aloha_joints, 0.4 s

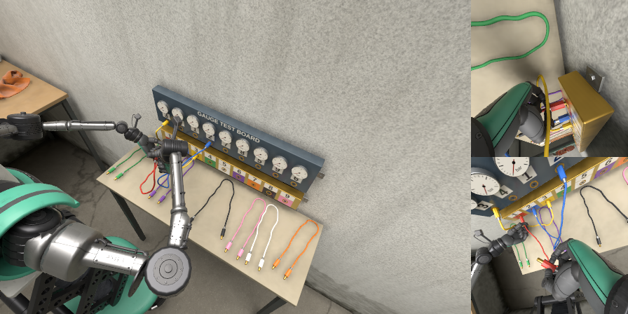R joints 61 75 -56 120 103 -71 98, 395 -161 267, -24 85 -46, 51 -30 -81, 3, tips 18 35 106, 18 60 107, 6 45 62, -10 43 56, -22 42 50. L joints 55 26 -74 72 93 -35 135, 572 -54 88, 36 -93 -4, 2 -3 100, 0, tips 16 -41 103, 19 -57 106, 7 -45 63, -10 -43 56, -22 -42 51. Torso joints 319. Base. Camera 48 -645 967, 58 26 -77, 50 -86 8
[0.964, 0.450, -1.284, 1.252, 1.617, -0.611, 2.359, 0.00, 0.016, -0.041, 0.103, 0.019, -0.057, 0.106, 0.007, -0.045, 0.063, -0.010, -0.043, 0.056, -0.022, -0.042, 0.051, 1.059, 1.312, -0.973, 2.087, 1.797, -1.243, 1.708, 0.03, 0.018, 0.035, 0.106, 0.018, 0.060, 0.107, 0.006, 0.045, 0.062, -0.010, 0.043, 0.056, -0.022, 0.042, 0.050, 0.319, 0.000, 0.000, 0.000]

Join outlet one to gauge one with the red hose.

[0.979, 0.398, -1.246, 1.138, 1.674, -0.643, 2.257, 0.00, 0.023, -0.067, 0.080, 0.027, -0.025, 0.080, 0.007, -0.045, 0.063, -0.010, -0.044, 0.055, -0.021, -0.042, 0.051, 1.059, 1.312, -0.973, 2.087, 1.797, -1.243, 1.708, 0.00, 0.020, 0.046, 0.101, 0.020, 0.049, 0.101, 0.006, 0.045, 0.062, -0.011, 0.043, 0.056, -0.021, 0.042, 0.050, 0.319, 0.000, 0.000, 0.000]
